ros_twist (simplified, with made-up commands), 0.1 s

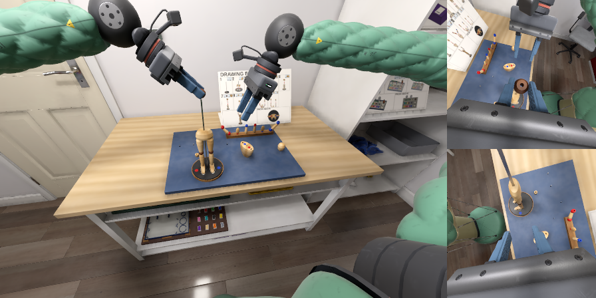R 548 -215 259, 5 40 -92, 99 -13 0, 44. L 566 -86 334, -10 -71 -70, -99 14 0, 29. Camera 141 -27 486, 73 -22 -65, -29 -96 0

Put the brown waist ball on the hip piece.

right_twist: {linear: {x: 0.000, y: 0.000, z: 0.000}, angular: {x: 0.00, y: 0.00, z: 0.00}}
right_gripper: {position: 0.044}
left_twist: {linear: {x: -0.003, y: -0.002, z: -0.016}, angular: {x: 0.00, y: 0.00, z: 0.00}}
left_gripper: {position: 0.000}
